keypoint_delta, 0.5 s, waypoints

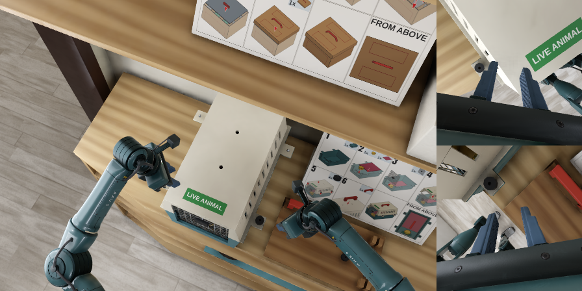R 187 1171 294, -27 95 15, 81 14 57, 34. L -124 1095 401, 37 93 7, 34 -7 -94, 34. Base. Camera 2248, 0 91 41, 100 0 0

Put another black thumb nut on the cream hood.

R689549428474482524459474543 L656506415541475558524468550 B500500500
